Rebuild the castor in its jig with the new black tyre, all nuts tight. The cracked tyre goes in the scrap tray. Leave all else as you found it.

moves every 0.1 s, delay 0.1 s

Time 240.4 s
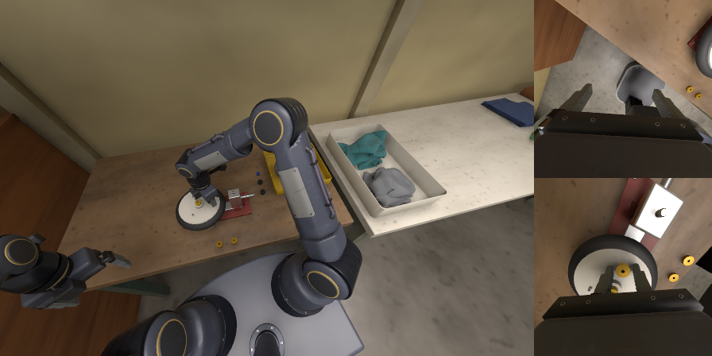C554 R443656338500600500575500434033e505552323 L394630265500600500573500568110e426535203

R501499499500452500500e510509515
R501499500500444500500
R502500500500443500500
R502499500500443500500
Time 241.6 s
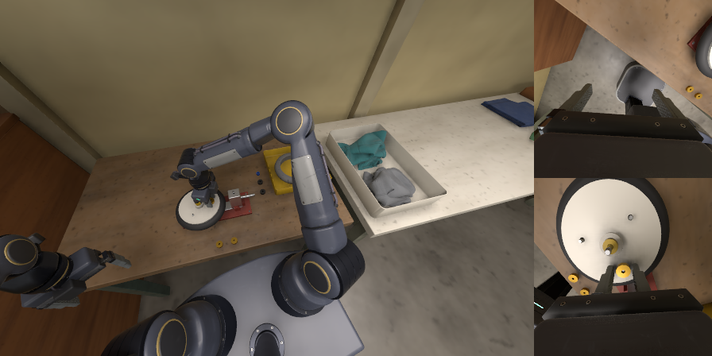C554 R443656337500600500486500599033e515566339 L394630265500600500573500568110e426535203

R501499500501443500500e505514510
R501499500501442500500
R501500499500443500500
R501500499500443500500
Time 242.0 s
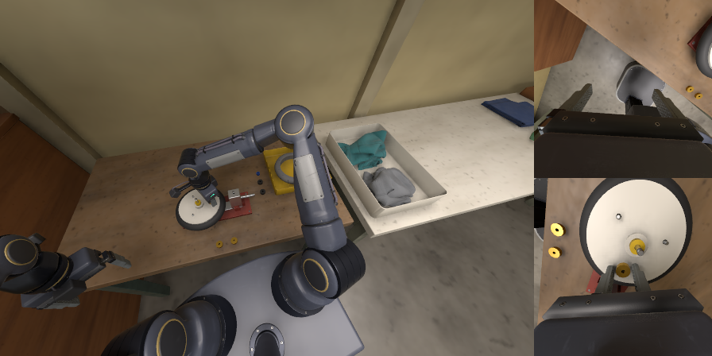C554 R443656338500600500424500565033e516570342 L394630264500600500573500568110e426535203

R501499499500442500500e504515509
R501499499500443500500
R501500500500443500500
R501500500500442500500
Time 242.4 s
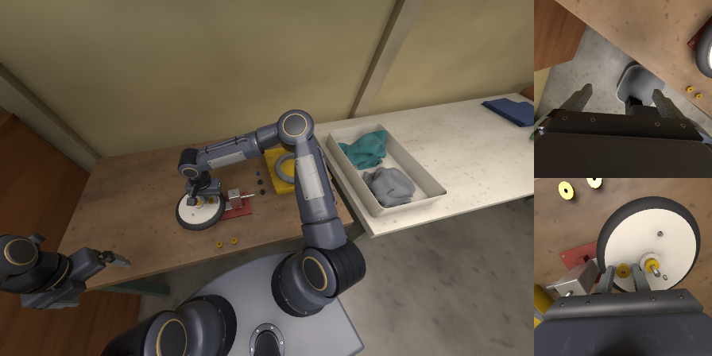C554 R443656337500600500401500487033e518576346 L394630264500600500573500568110e426535203

R501499499500442500500e503514507
R501499500500442500500
R501499499500446500500
R501499499500466501500
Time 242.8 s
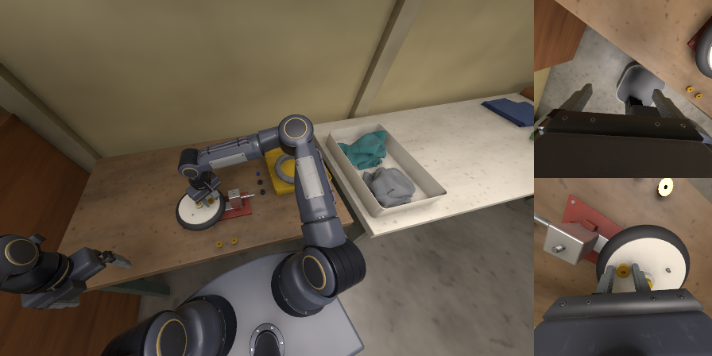C554 R443656337500600500451500413033e519582349 L394630264500600500573500568110e426535203

hold
hold
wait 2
R501500499500501500467
R501500500500503500500
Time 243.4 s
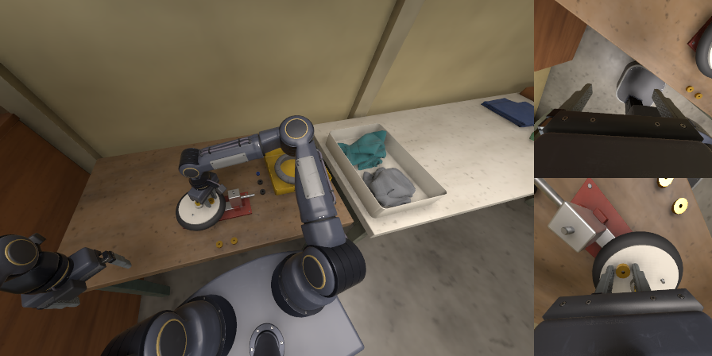C554 R443656337500600500461500408033e519582349 L394630264500600500573500568110e426535203

R501499500500508500500
R500499499501516500500e499499499
R500499499501532500500
R501500499500548500500
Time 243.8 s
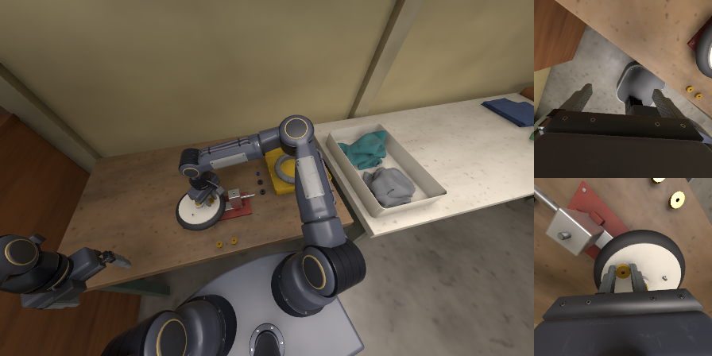C554 R443656337500600500445500416025e519581348 L394630264500600500573500568110e426535203

R501500500500556500500e498491496
R501500500500557500500
R501500500500556500500
R501500500500558500500
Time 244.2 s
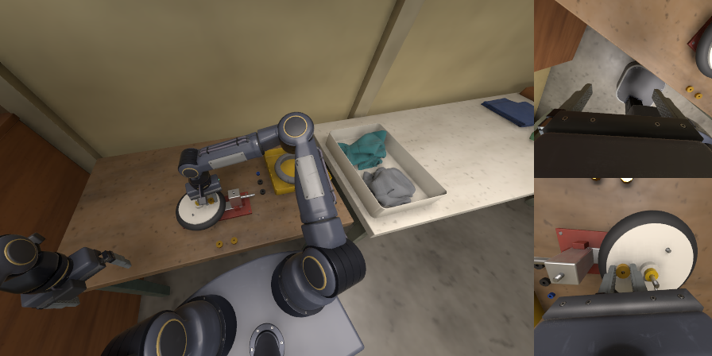C554 R443656337500600500402500481025e518576346 L394630265500600500573500568110e426535203

R501500500500558500500e496488493
R501501500500558500500
R502501500500558499500
R502501499500557499500e494488491
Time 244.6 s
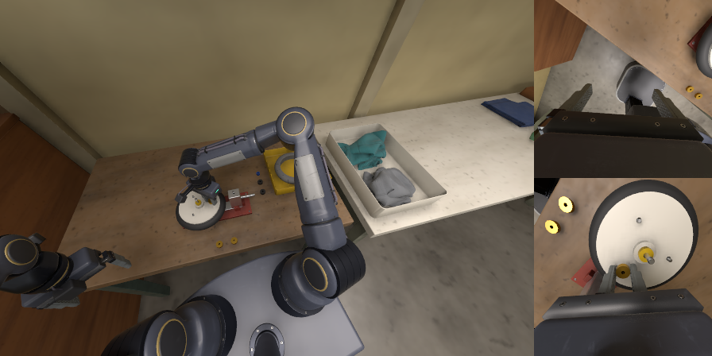C554 R443656338499600499420499560025e517570343 L394630265500600500573500568110e426535203

R502501499500558499500
R502501499500558499500e494489491
R502501499500558499500
R502501499500557499500
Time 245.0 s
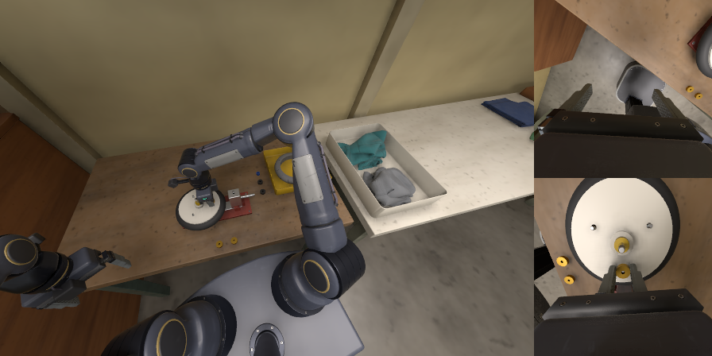C554 R443656338499600500491500600025e515565339 L394630265500600500573500568110e426535203

R502501499500558499500e493488489
R502501499500558500500
R502501499500558500500
R502501499500558499500e491490488
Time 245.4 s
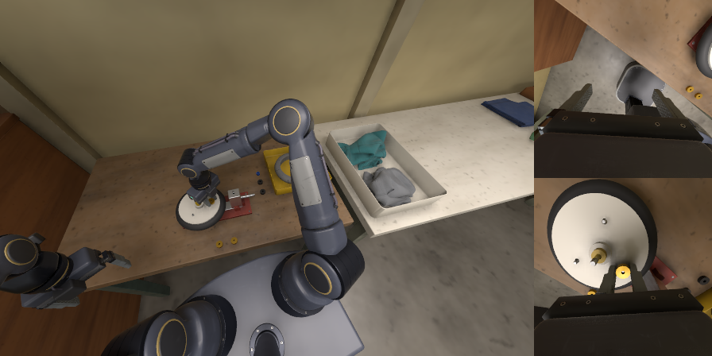C554 R443656338499600500568501573025e512560334 L394630265500600500573500568110e426535203

R501501499500558499500
R501501500500557500500
R501500499500558500500
R501500500500558500500e491491486
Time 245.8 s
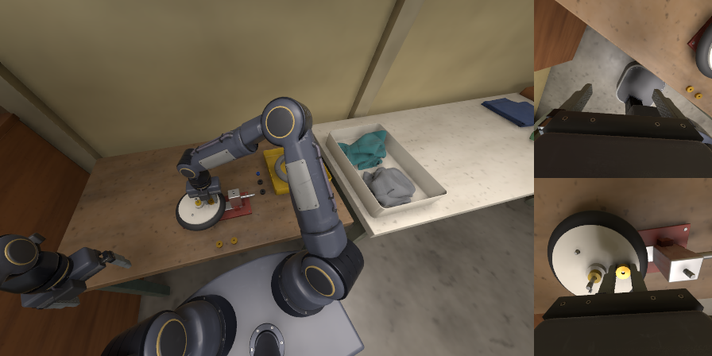C554 R443656338500600500600500499025e508555328 L394630265500600500573500568110e426535203

R500501499500559500500
R499500499500555500500
R499500499501535500500
R499500500501515501500
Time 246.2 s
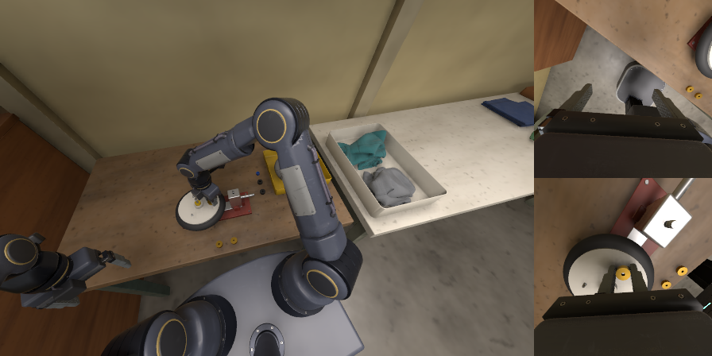C554 R443656337501600499570499429026e504552322 L394630265500600500573500568110e425535203

R499500500
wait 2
R499500500500500501510
R499500500500500501509
hold
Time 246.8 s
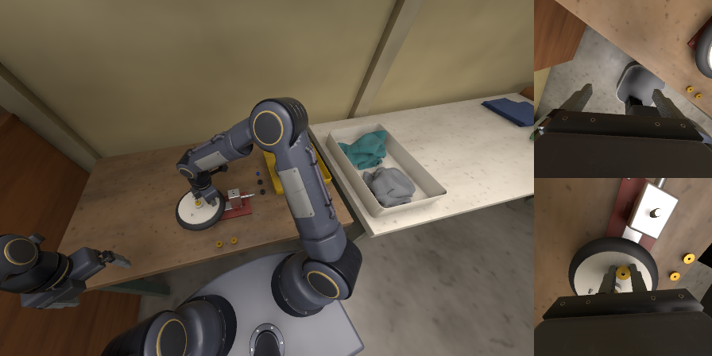C554 R443657337500600500566500425025e505552322 L394630265500600500573500568110e426535203

hold
hold
hold
R501493499
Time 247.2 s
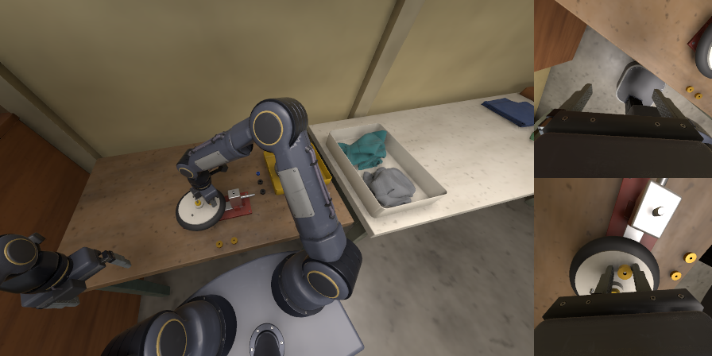C554 R443657338500600500566500425034e505552322 L394630265500600500573500568110e426535203

R501483499e507495499
R502478496500493500500e511493498
R504480490500481500500e512493498
R506489483500468500500e511495500
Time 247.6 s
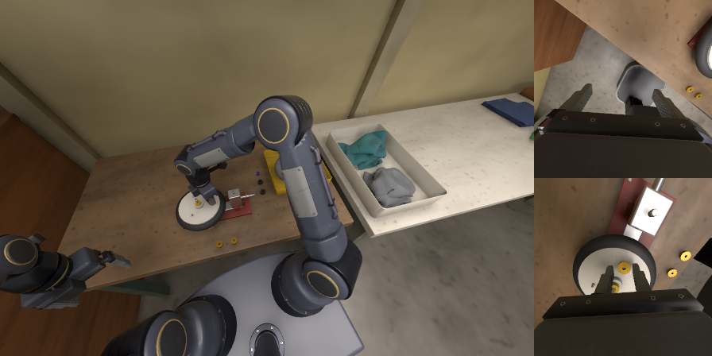C554 R443651337500600500569500427034e507550321 L394630265500600500573500568110e426535203

R508496476501456500500e510497503
R508503473500449500500e509500505
R508506472500447500500e506503506
R509508473500448500500e505504507
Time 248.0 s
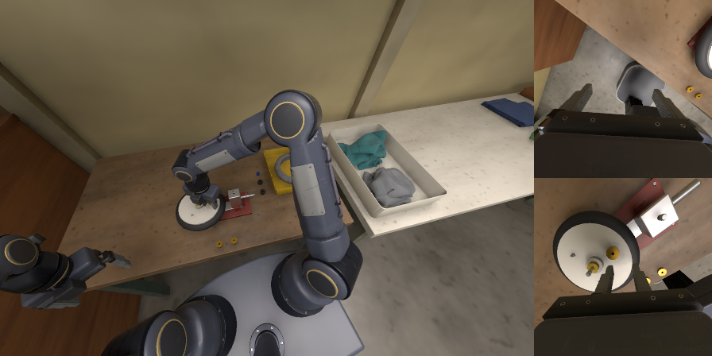C554 R445649328500600500598500478034e512549322 L394630265500600500573500568110e426535203

R509508471500447500500e504505508
R509509471500447500500e502507508
R509510472500446500500e500508509
R509511472500446500500e497509509
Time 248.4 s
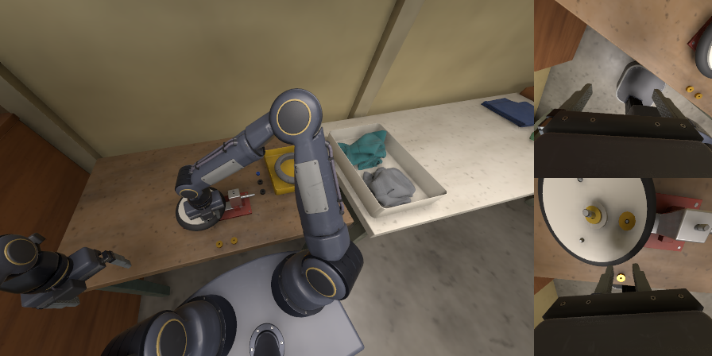C554 R449653317500600500586500551034e513550325 L394630265500600500573500568110e426535203

R508513472500447500500e494510509
R508517473500450500500e490513509
R508523476500455500500e486516509
R506524482500468500500e485516507
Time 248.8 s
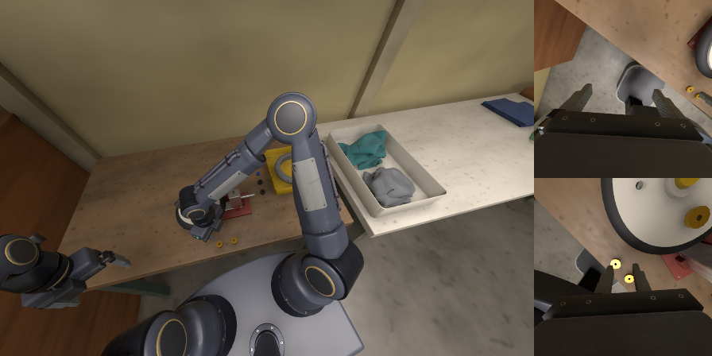C554 R452659305500600500525500597034e511555329 L394630265500600500573500568110e426535203

R503519491500485500500
R502511497
R501505500500500500500
R501501500
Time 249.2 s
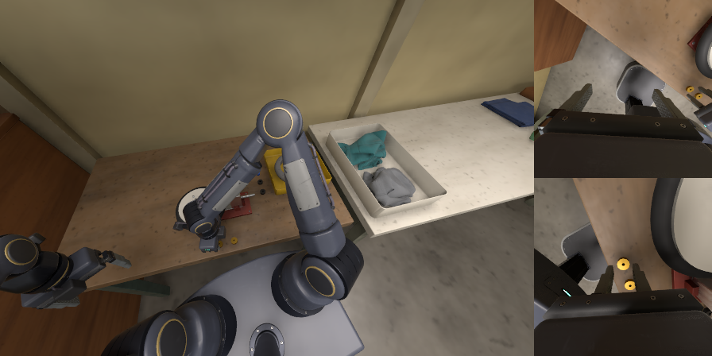C554 R453667300500600500496500600034e506560331 L394630265500600500573500568110e426535203

hold
hold
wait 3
R500504500
R500509500
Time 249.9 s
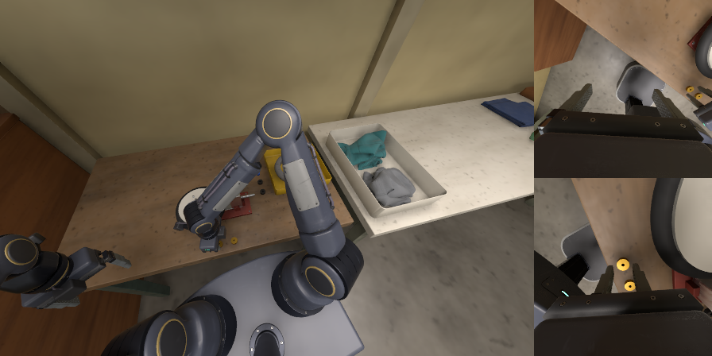C554 R453668301500600500496500600034e506560331 L394630265500600500573500568110e426535203

R500513499
R501513499
R501510499
R501506500
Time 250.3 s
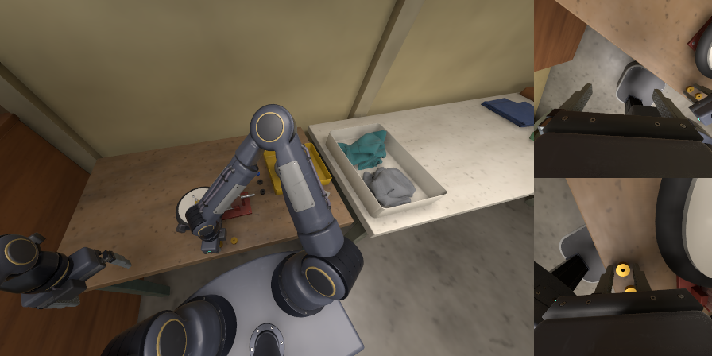C554 R453673300500600500496500600034e503563332 L394630265500600500573500568110e426535203

R501503500
hold
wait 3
R501499500500500500467
hold
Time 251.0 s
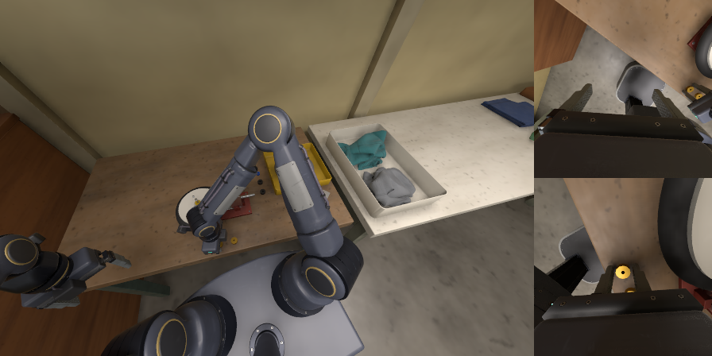C554 R453674301500600500496500600034e502563332 L394630265500600500573500568110e426535203

hold
hold
hold
hold
R501497499
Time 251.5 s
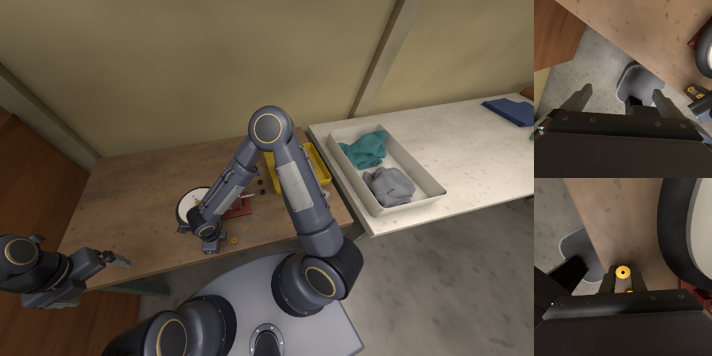C554 R453674301500600500496500600025e502563332 L394630265500600500573500568110e426535203

R501492499
R500480501500496500500
R497465505500489500500
R492456512500475500500e524492505
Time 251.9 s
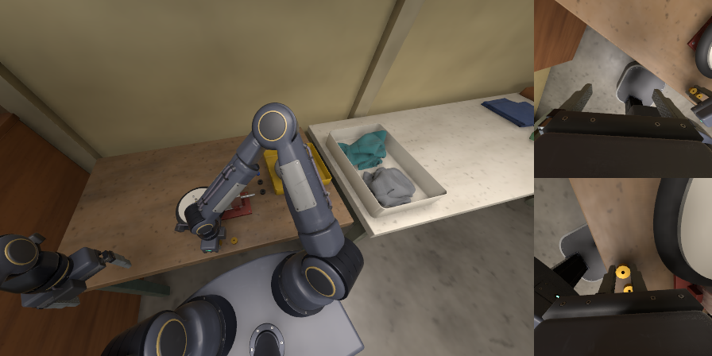C554 R453669301500600500492500600025e504561331 L394630265500600500573500568110e426535203

R486457521500460500500e521502511
R482462527500449500500e515510514
R480470529500445500500e507515514
R481478528501445500500e501518514
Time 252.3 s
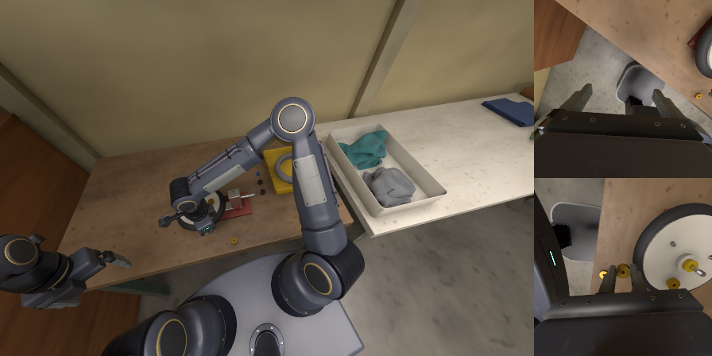C554 R445650312500600500429500570025e513563337 L394630265500600500573500568110e426535203

R481482528501445500500
R480485528500444500500
R480487529500444500500
R481488528500444501500e491520508
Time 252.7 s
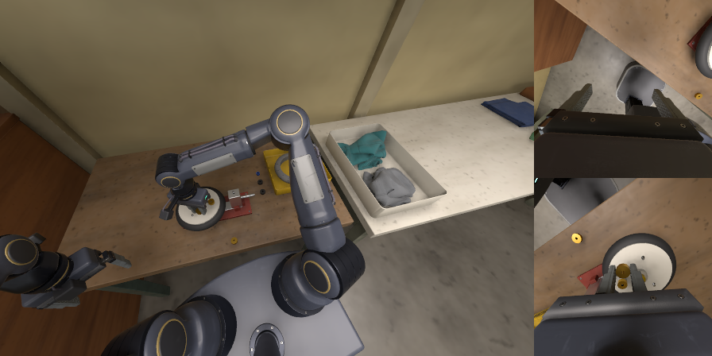C554 R436644324501600500400501498025e511571341 L394630265500600500573500568110e426535203

R480489528500444501500e489521507
R481491528501445501500e486519504
R480492528501444501500e484518502
R482497526501448500500e484516500
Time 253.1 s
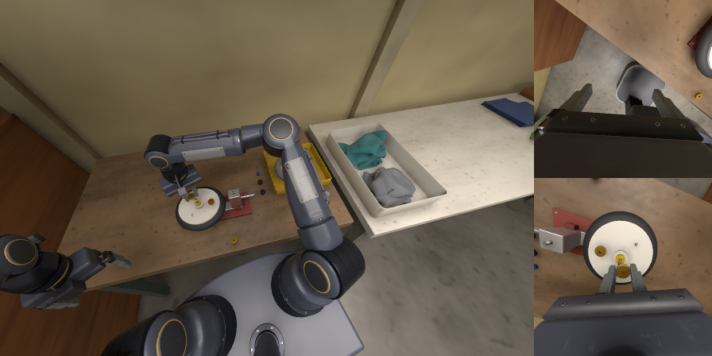C554 R428640336500600500432500426025e506579343 L394630264500600500573500568110e426535203

R484504523500454500500e484517500
R490510515500468500500e490515501
R496512507500484501500
R500510501501495501500
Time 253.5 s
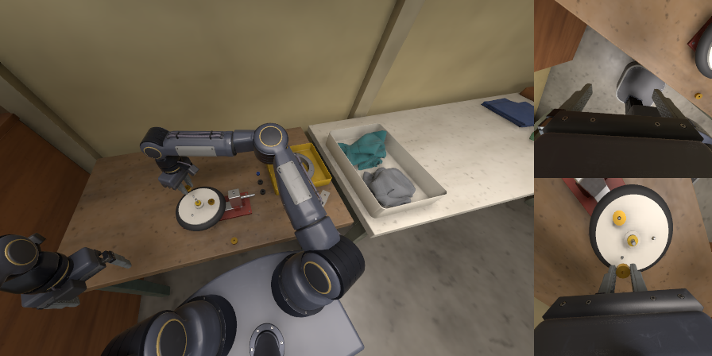C554 R423643343500600500475500403025e501585343 L394630264500600500573500568110e426535203

hold
R501501499
hold
hold
hold
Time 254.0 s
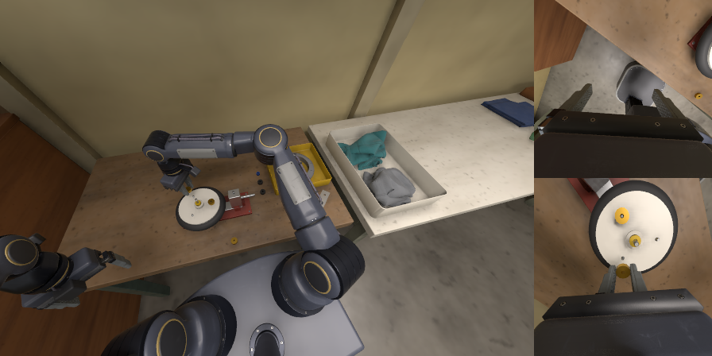C554 R422645343500600500475500403025e501586344 L394630264500600500573500568110e426535203

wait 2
R503505499
R504511499
R504516499
R503516499
R503513500500500500500
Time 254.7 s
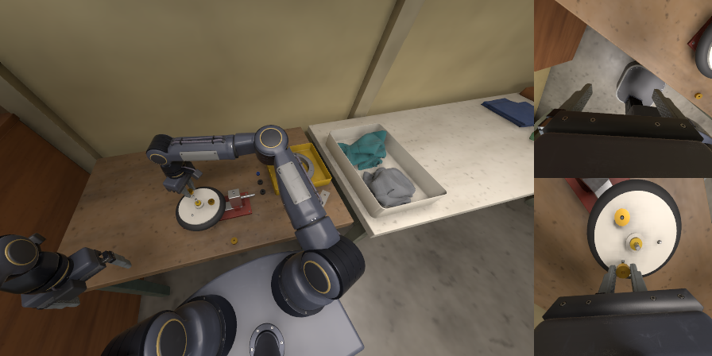C554 R423649343500600500475500403025e502587344 L394630264500600500573500568110e426535203

R502509500
R501507499
R501507499
R501506500
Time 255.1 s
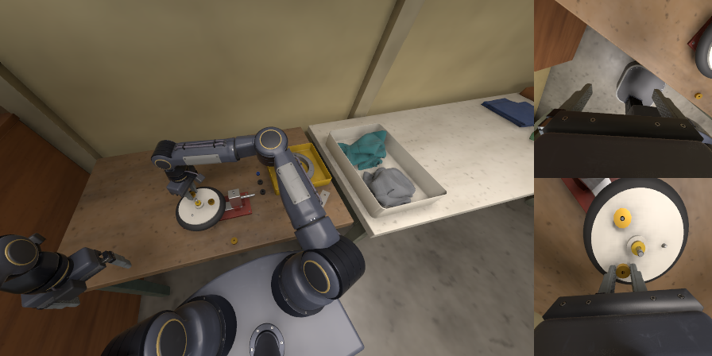C554 R424654343500600500475500403025e502589345 L394630264500600500573500568110e426535203

R501504500
hold
hold
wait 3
R501501499500501500500
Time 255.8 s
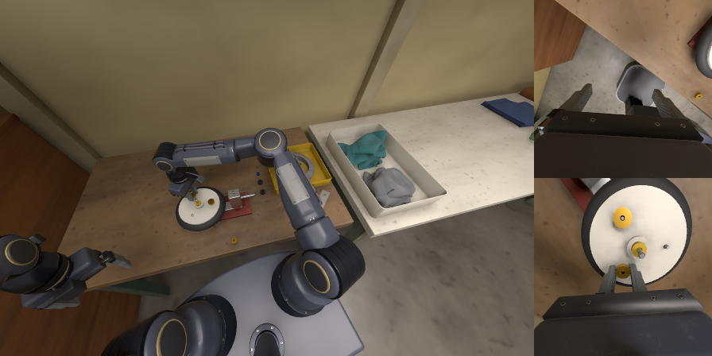C554 R424656343500600500475500403025e502590345 L394630265500600500573500568110e426535203

R501501499500503500500
R501501499500508500500
R501501499500516500500e500501500
R501501499500533500500
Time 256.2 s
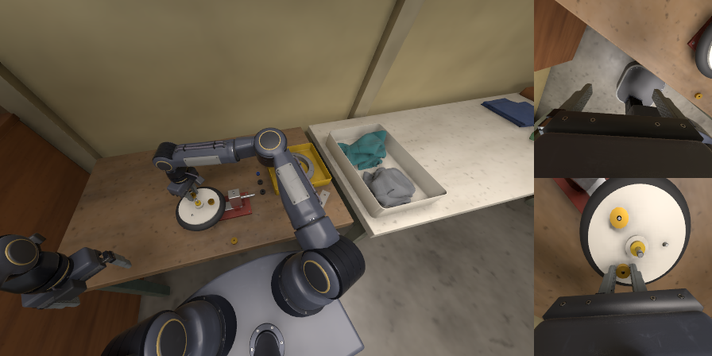C554 R424656343500600500467500406025e502590345 L394630264500600500573500568110e426535203

R501501499500548500500e500495498
R501501499501557500500
R501501499501559500500e500495498
R501501499500559500500
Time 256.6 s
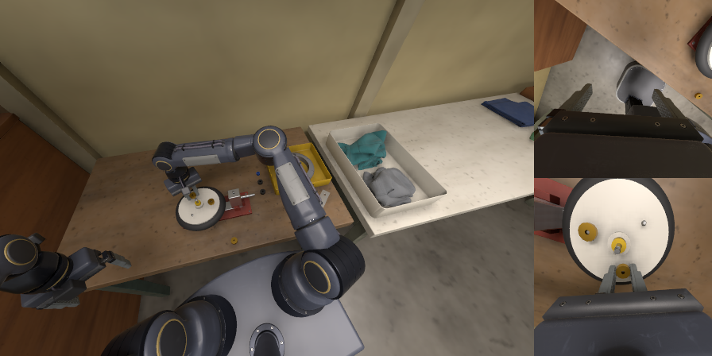C554 R423655343500600500415500447025e501587344 L394630264500600500573500568110e426535203

R501501499500559500500
R501501499500557500500
R501501499500559500500e498492496
R501501499500558500500
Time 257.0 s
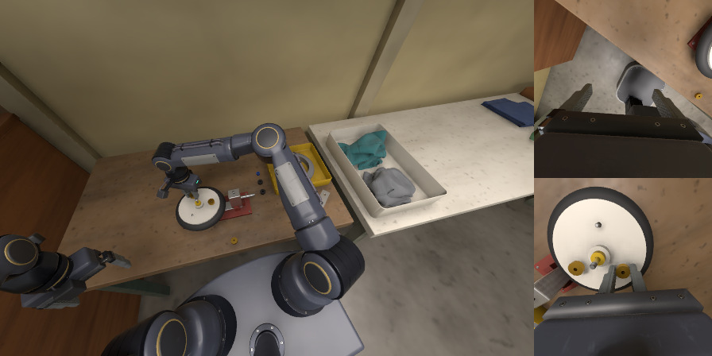C554 R423656343500600500408500538025e501583343 L394630265500600500573500568110e426535203

R501501500500558500500e498493496
R502501500500557500500
R502501500500558500500e498493496
R502501499500559500500
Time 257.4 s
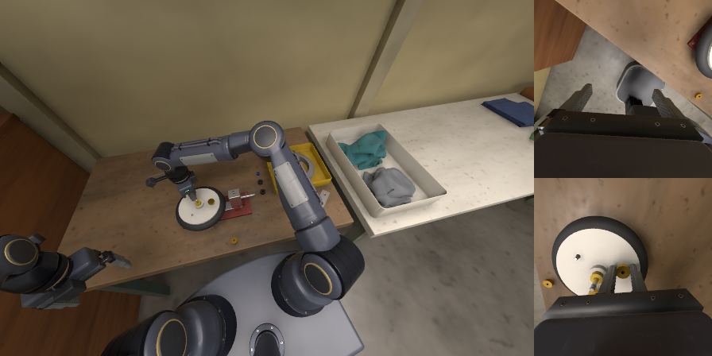C554 R423656343500600500466500594025e500580341 L394630265500600500573500568110e426535203

R502501499500559500500
R502501499500559500500e497491494
R502501499500558500500
R502501499500558500500
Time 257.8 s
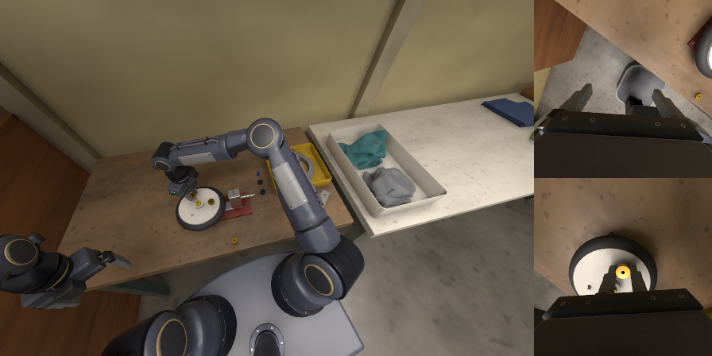C554 R423656344500600500548500588025e499575338 L394630264500600500573500568110e426535203

R502501499500558500500e496492493
R502501499500558500500
R502501499500559500500
R502501499500558500500e495491492
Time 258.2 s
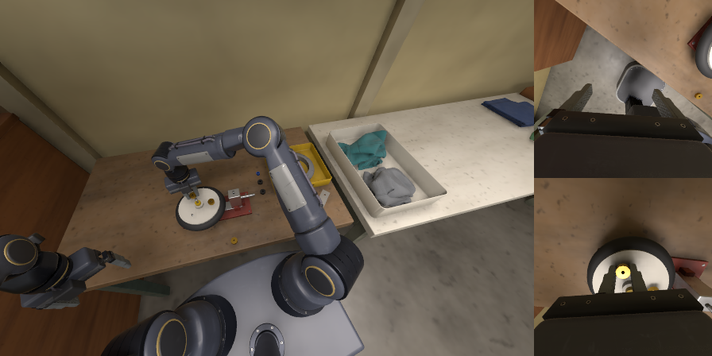C554 R423655344500600500594500533025e498572335 L394630264500600500573500568110e426535203

R502501499500558500500
R502501499500559500500
R502501498500555500500e495493491
R502501499500536500500
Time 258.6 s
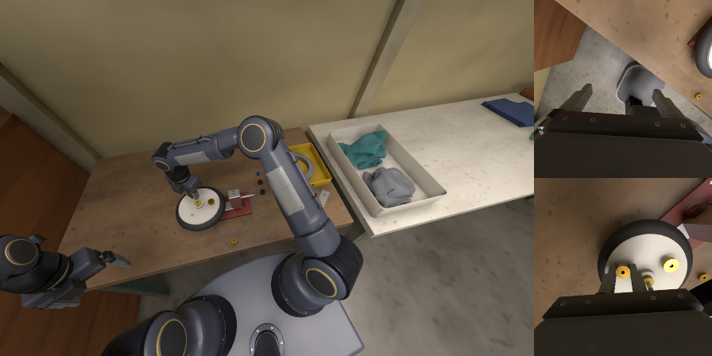C554 R424656344500600500583500444025e495568331 L394630264500600500573500568110e426535203

hold
R501501499
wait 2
R501501499500499500510
R501501499500497500508
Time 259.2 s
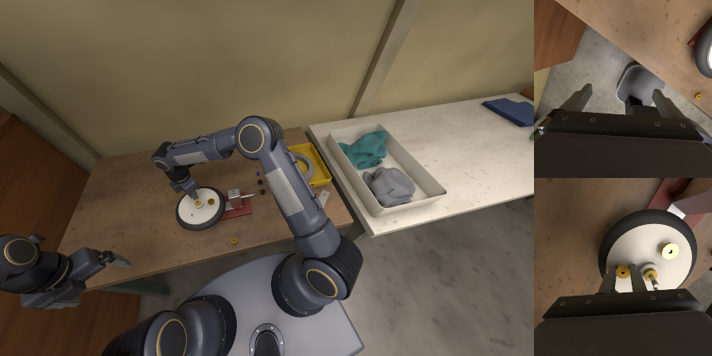C554 R424656344500600500576500435025e495567330 L394630265500600500573500568110e426535203

R501501499500492500500
R501501499500484500500
R501499499500468501500
R502499499500452501500
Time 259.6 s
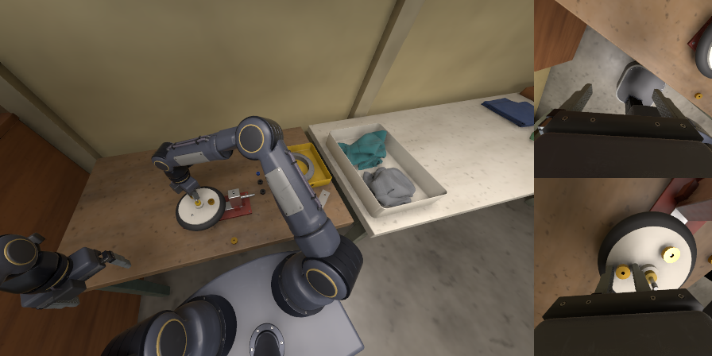C554 R424656343500600500587500450033e495568331 L394630264500600500573500568110e426535203

R502499499500445500500e505510511
R501499500501442500500
R501499500500443500500
R501499499500442500500
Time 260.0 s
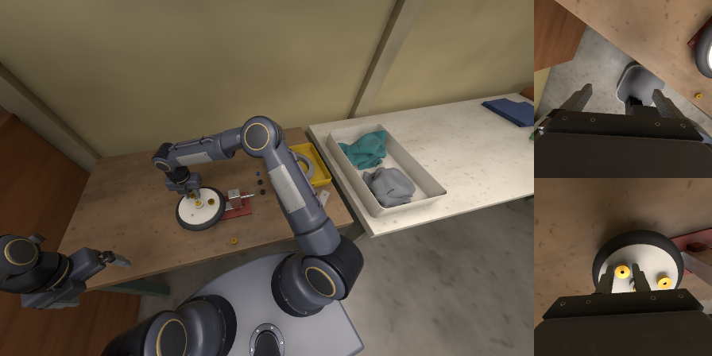C554 R424656343500600500596500528033e497572335 L394630265500600500573500568110e426535203

R501499499500443500500e504512509
R501499500500443500500
R501499500500443500500
R501499499500443500500
